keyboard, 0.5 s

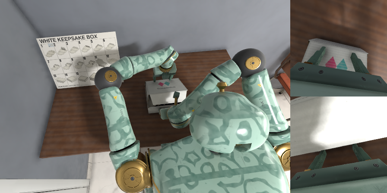R 109 712 323, -5 85 52, 99 -1 11, 81. L 83 670 500, -3 99 14, 99 1 12, 79. Base. Camera 764, -2 87 50, 100 2 0

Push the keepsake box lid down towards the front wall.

R> a1 r1 w5 L> r4 s8 k1
